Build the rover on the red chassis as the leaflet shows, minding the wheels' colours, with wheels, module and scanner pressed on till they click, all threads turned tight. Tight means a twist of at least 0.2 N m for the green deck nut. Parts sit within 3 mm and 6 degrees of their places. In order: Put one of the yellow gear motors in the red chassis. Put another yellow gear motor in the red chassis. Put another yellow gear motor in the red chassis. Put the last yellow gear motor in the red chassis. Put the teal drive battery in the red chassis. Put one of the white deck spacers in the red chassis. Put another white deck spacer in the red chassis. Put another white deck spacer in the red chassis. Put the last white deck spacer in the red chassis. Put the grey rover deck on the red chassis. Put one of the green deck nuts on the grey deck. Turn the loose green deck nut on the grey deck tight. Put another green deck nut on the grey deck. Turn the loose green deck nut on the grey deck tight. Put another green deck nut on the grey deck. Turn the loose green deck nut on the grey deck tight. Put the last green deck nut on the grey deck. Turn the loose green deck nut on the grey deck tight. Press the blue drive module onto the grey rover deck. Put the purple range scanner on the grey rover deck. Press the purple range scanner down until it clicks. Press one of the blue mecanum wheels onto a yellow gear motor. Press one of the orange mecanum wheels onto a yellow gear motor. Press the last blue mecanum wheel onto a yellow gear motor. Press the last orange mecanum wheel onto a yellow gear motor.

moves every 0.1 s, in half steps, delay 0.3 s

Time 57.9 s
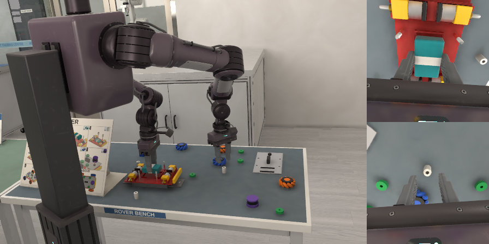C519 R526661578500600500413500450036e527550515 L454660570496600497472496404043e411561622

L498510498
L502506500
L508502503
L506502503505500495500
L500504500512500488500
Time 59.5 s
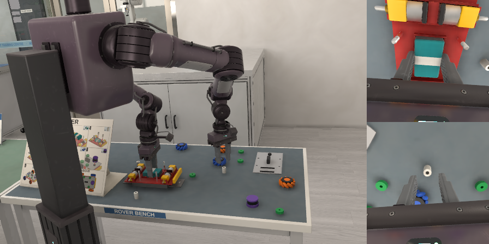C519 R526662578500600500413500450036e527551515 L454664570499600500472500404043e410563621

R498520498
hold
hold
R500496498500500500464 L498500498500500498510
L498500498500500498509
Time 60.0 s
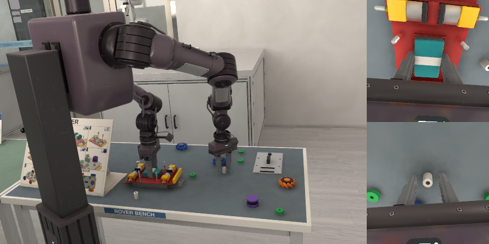C519 R526672578500600500414500449036e523556519 L454665570499600500472499404043e410563621

R498498498
hold
hold
hold
R496490497 L500492500
R489456494500498500500 L498454502
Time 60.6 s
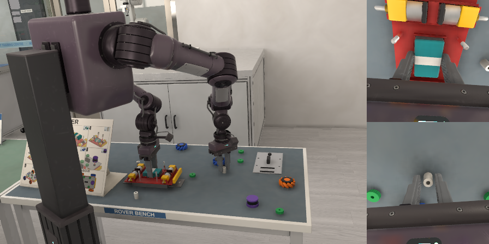C519 R527671578500600500414500449016e523556519 L454665570500600500472500404052e410563621

R477422491500494500500 L495418509e497458522
R446428482500484500500 L480426537502502500500
R417452471500474500500 L464454567502504502500
R403466469500470500500 L453478586500504500500
R401472471500470500500e501486504 L450492592500504500500
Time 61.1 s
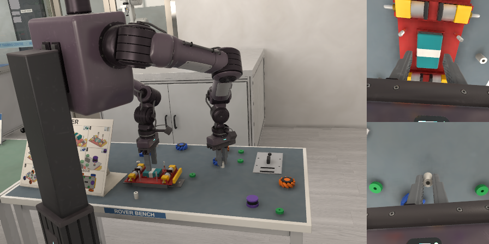C519 R524662577500600500415500448015e527550516 L454655571500600500472500404052e409559624

R401474471500470500500 L450498594500504500500
R403474469500468500500 L454500592500504500500
R406476466498468500500 L457512585500504500500
R406474468498470500500 L463528571e454486499
R404474467500470502500e481496534 L478552541
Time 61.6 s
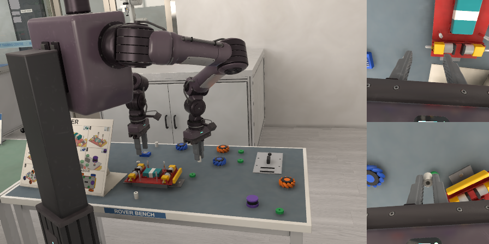C519 R499652570500600501432501426015e530545513 L442649594500600500468500405052e386548632

R404474467500470502500e476498537 L494562513
R406476468500470500500e469502542 L500540498
R412484469500472500500e465506543 L501512496
R441518477500480500500e469520530
R473548488e480530513
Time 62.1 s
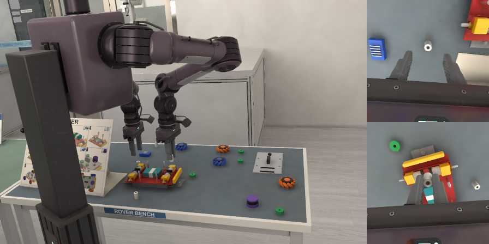C519 R472645561500600500457500410015e526545521 L434659610500600499467499406052e376547631

R493538495500498502500
hold
hold
hold
hold
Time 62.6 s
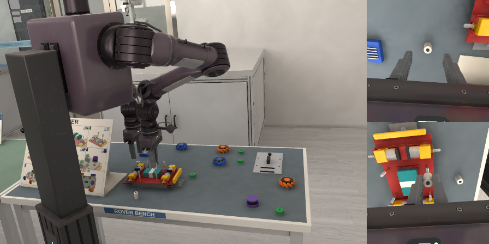C519 R458650557500600500472500404015e519549528 L434661610500600500467500406052e377548631

hold
R500508498 L500498498500502500484
R500516498
R500518498
R500518498500500498500
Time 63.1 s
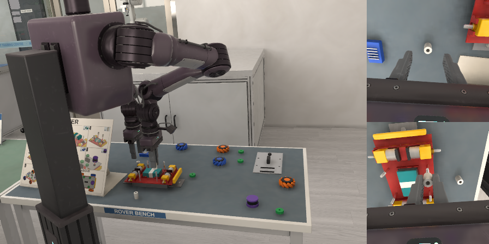C519 R459650557500600500471500404015e519549528 L434661610500600500467500406052e377548631

hold
R498502498
hold
hold
hold
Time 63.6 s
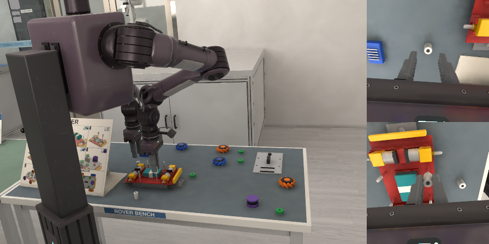C519 R459655557501600499472500404015e517552528 L434661610500600500466500406036e377548631

hold
R498522498
R498544498
R498544498
R500532498
R500518498
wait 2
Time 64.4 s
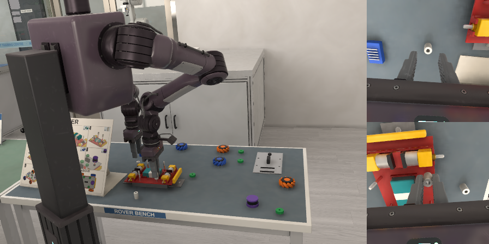C519 R459662557500600500471500404014e516556528 L434661610500600500466500406036e377548631

L501524496
L501546496
L498546498
L498536498
L501520496
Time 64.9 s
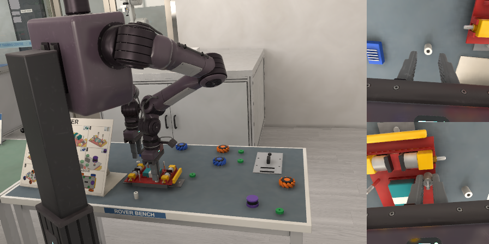C519 R459664557500600500472500404014e515557528 L434663610500600500466500406036e378549631

L500504498502498500500
hold
L499498496500500500500
R501502496500500500510 L498498498500500500464
R501502496500500500508 L500498498
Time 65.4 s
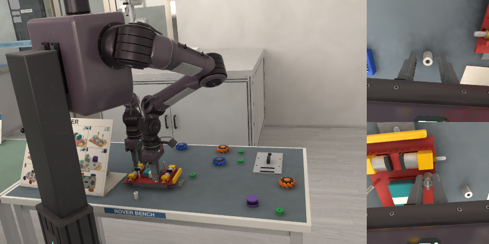C519 R459664557500600500472500404014e515557527 L434672610500600500466500406036e380553630

hold
hold
hold
hold
hold
hold
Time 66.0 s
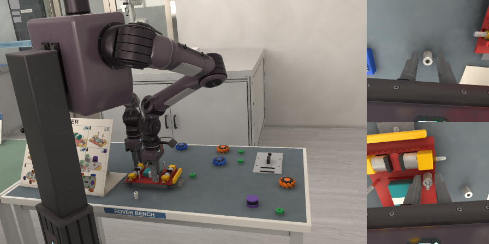C519 R459664557500600500472500404022e515557527 L434672610500600500467500406023e380553630

R500490498 L501492496
R500454498 L505458493
R503418494e522454499 L515422484e497466510
R515410482e534444489 L534422465e523474509
R533424467e543450470 L553442445500498502500e554498504
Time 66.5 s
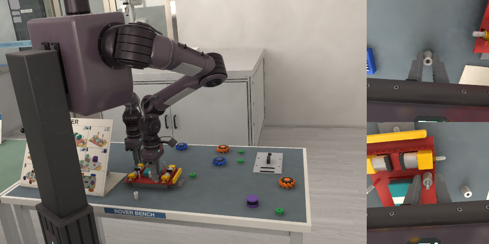C519 R459662557500600500472500404022e516557527 L434670609500600500467500406015e380553630

R556452450e555460446 L564454435500496502500e571506500
R570476436e558468426 L569458431500496500500e580506494
R573488430e556472411 L569460431e582506490
R573488430500500500500e551470402 L565462431500498500500
R573488430e542468395 L563464433500496500500
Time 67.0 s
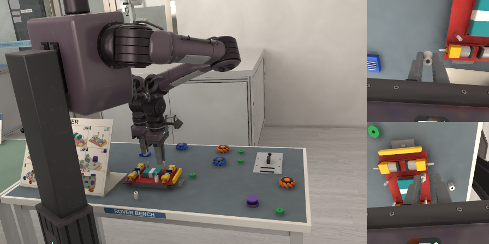C519 R468643549500600500472500404022e526544521 L447652597500600500469500405015e389549631

R571488430 L560472436500496500500e591488475
R571488430 L539510457e568494476
R573488432e510482366 L517544482e531514482
R573490434e495494358 L501536496
R571490434 L496512501
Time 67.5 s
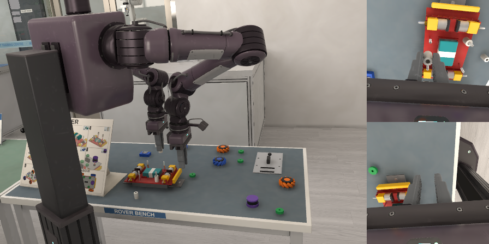C519 R489640530500600500472500404022e539536492 L465644579500600500471500404015e412549626

R571488434e467494372
R573486432
R573488430
R573492434
R563508441
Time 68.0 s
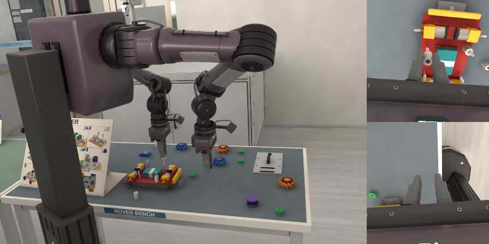C519 R510637511500600500472500404022e536532454 L466650578500600500471500404015e416551624

R552524451
R528518472
R507504493
R498498500
hold
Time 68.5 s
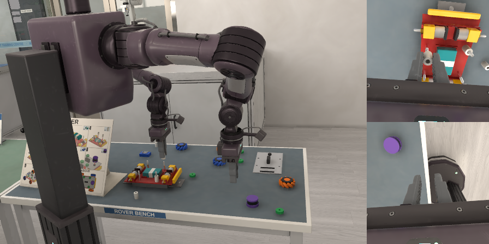C519 R527639495500600500471500404022e523531432 L466650578500600500471500404015e416551624

hold
hold
R498500502
R495500503
hold
hold
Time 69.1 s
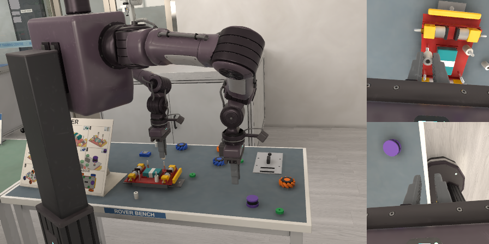C519 R528639494500600500472500404022e523531431 L466650578500600500471500404015e416551624

hold
L496506501
L496510501
L496508501
R498498500 L498506502
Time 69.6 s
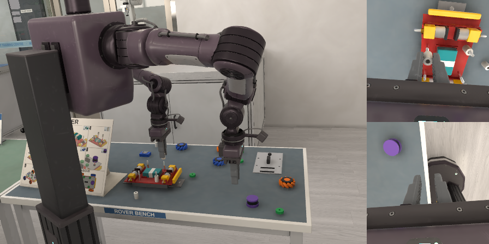C519 R527640495500600500472500404022e523531432 L466650578500600500471500404015e416551624

L498510502
L496514499
L496510499
hold
L498500500
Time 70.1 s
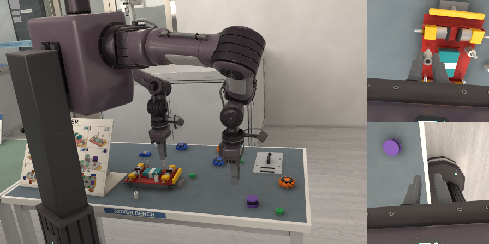C519 R528640495500600500472500404022e523531432 L466653579500600500471500404015e416553623

hold
L498502500
L498522500
L496540499
L496542499
L498532500
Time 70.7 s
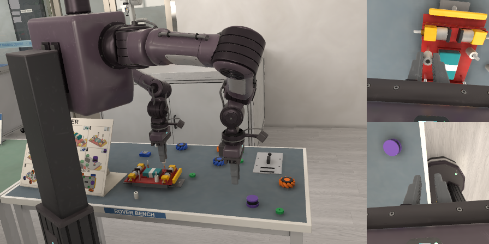C519 R528640495500600500471500404022e523531432 L466655579500600500471500404015e416553623

L498518500
hold
hold
L498502500500500500510
L498502500500500500507
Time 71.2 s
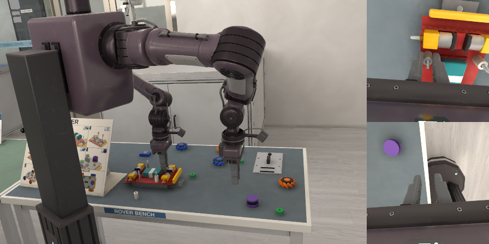C519 R528640495500600500472500404022e523531432 L465664579500600500471500404015e416558621

hold
L496500499
L496474499
L498434500
L491416491500506500500e499458518
L476424470500516500500e504462513
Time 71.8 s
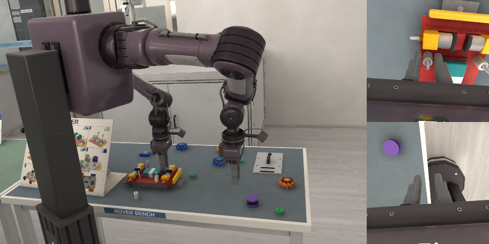C519 R528640495500600500472500404022e523531432 L465665579499600500471500404022e416558621

L463456450500528500500e510484501
L452494432500538500500e518506491
L445518423500544500500
L443524421500546500500
L443524421500546500500
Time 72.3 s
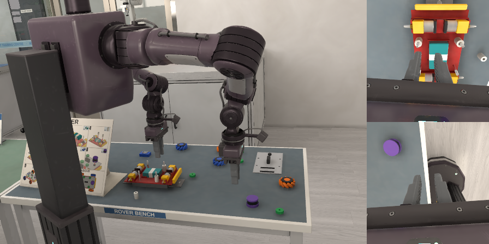C519 R528640495500600500472500404022e523531432 L461647572500600500460500409022e416551624

L443524421500546500500
L446530427500542500500e535532459
L455546439500534500500e529534458
L470544457500524500500
L485520482
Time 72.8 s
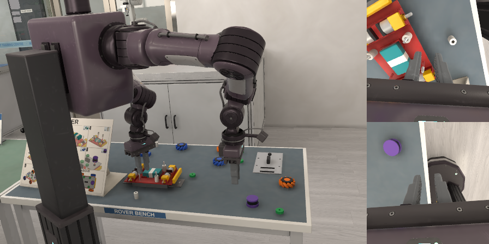C519 R528640495500600500472500404022e523531432 L446654550500600500424500434022e424559616

L494502497498502500500
hold
hold
L498500500500500500514
hold
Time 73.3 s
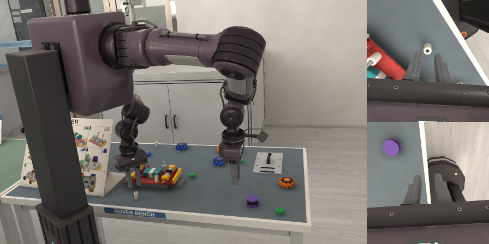C519 R528640495500600500472500404022e523531432 L440661541500600500414500450022e428565609

hold
hold
hold
hold
hold
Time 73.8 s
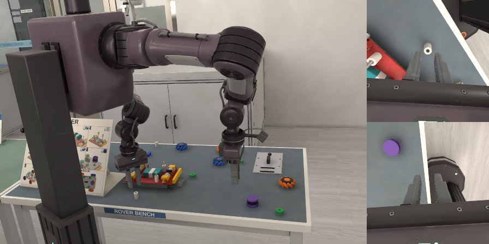C519 R528640495500600500472500404022e523531432 L440661541500600500414500450022e428565610

hold
L498512500
L498534502
L498546502
L498542502
L498528500
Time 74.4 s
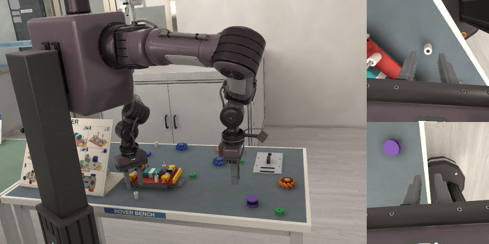C519 R528640495500600500472500404022e523531432 L440662541500600500414500450036e428565609

hold
L496502499
hold
hold
L498498500
